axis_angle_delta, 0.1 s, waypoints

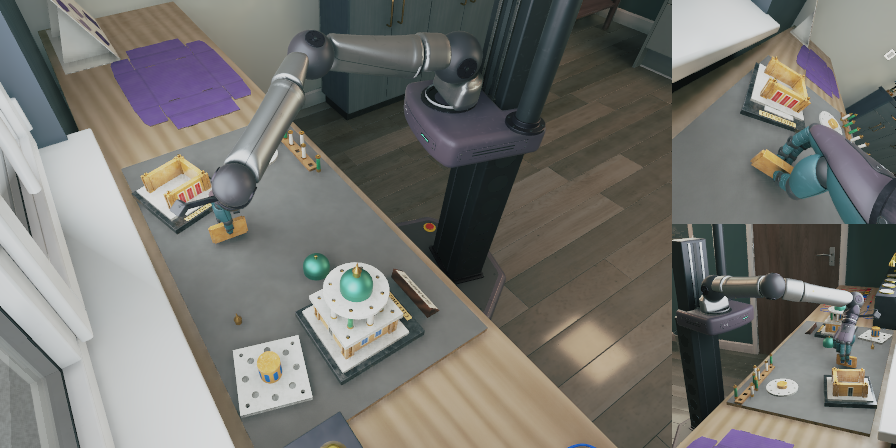R 653 158 53, 0 0 -100, 19 -98 0, 7, tips 15 36 124, 23 58 126, 6 58 125, -10 41 58, -21 40 52. Base. Camera 603 901 798, -18 -66 -73, -96 27 -1

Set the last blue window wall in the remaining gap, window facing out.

position: 0.0 0.0 2.5; gripper: 0.0; thumb: 0.1 1.3 -0.5; index: -0.1 -0.7 -0.2; middle: 0.0 -0.7 -0.3; ring: 0.0 0.0 -0.1; little: 0.0 0.0 0.0
base: -0.1 0.0 0.0
